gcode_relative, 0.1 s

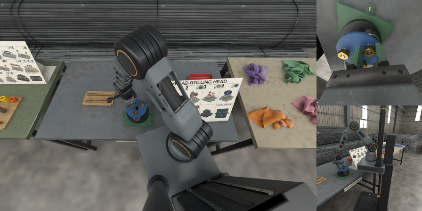R 404 179 115, -1 0 -100, 99 14 -1, 34. Base. Head -20 63. Camera 0 145 800, 43 -16 -89, -34 -94 0

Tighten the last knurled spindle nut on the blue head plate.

G91 G1 X0.0 Y0.0 Z0.0 A0.0 B-0.2 C13.3 S33.6
